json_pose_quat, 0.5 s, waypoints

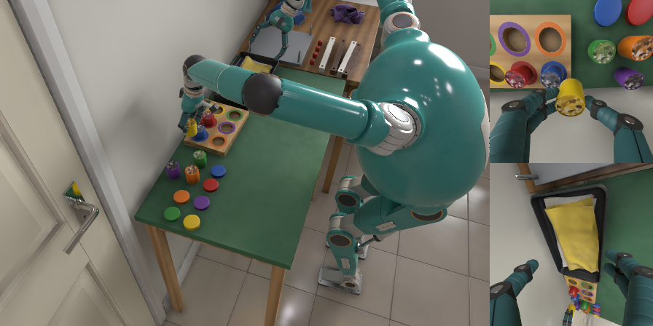R 533 -271 136, 40 32 -86, -92 14 -38, 100, tips 0 -59 146, 12 58 147, -12 57 147. L 644 187 113, 20 -2 -98, 11 99 0, 34, tips 0 26 145, 12 -25 146, -12 -25 146. Base. Camera 181 1010 1009, 21 -62 -76, -94 -33 1
{"right": {"position": [0.533, -0.271, 0.136], "rotation": [0.265, -0.657, 0.706, -0.021], "gripper": 0.100, "thumb": [0.000, -0.059, 0.146], "index": [0.012, 0.058, 0.147], "middle": [-0.012, 0.057, 0.147]}, "left": {"position": [0.644, 0.187, 0.113], "rotation": [0.099, 0.053, 0.994, -0.005], "gripper": 0.034, "thumb": [0.000, 0.026, 0.145], "index": [0.012, -0.025, 0.146], "middle": [-0.012, -0.025, 0.146]}, "base": [0.000, 0.000, 0.000]}

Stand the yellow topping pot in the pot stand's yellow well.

{"right": {"position": [0.533, -0.271, 0.137], "middle": [-0.012, 0.058, 0.147]}, "left": {"position": [0.625, 0.012, 0.104], "rotation": [0.098, 0.210, 0.973, -0.023], "gripper": 0.019, "thumb": [0.000, 0.010, 0.140], "index": [0.012, -0.012, 0.143], "middle": [-0.012, -0.012, 0.143]}}
